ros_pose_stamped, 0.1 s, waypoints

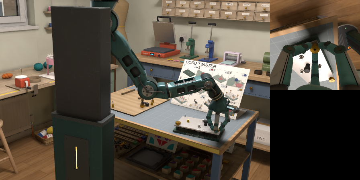R 286 -475 59, 0 0 -100, -55 83 0, 20, tips 0 -18 152, 16 9 152, -16 9 152. Base. Camera -1103 -644 651, 88 37 -29, 40 -92 2
pose: {position: {x: 0.2863, y: -0.4749, z: 0.0593}, orientation: {x: -0.288, y: 0.958, z: -0.003, w: 0.000}}
gripper: {position: 0.0202}
thumb: {thumb_x: 0.0000, thumb_y: -0.0181, thumb_z: 0.1523}
index: {index_x: 0.0159, index_y: 0.0092, index_z: 0.1523}
middle: {middle_x: -0.0162, middle_y: 0.0093, middle_z: 0.1523}
base: {forward: 0.0000, left: 0.0000, turn_left: 0.000}

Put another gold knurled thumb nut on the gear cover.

pose: {position: {x: 0.2873, y: -0.4754, z: 0.0572}, orientation: {x: -0.293, y: 0.956, z: -0.002, w: -0.001}}
gripper: {position: 0.0266}
thumb: {thumb_x: 0.0000, thumb_y: -0.0211, thumb_z: 0.1523}
index: {index_x: 0.0180, index_y: 0.0108, index_z: 0.1526}
middle: {middle_x: -0.0196, middle_y: 0.0112, middle_z: 0.1526}
base: {forward: 0.0004, left: 0.0000, turn_left: -0.001}
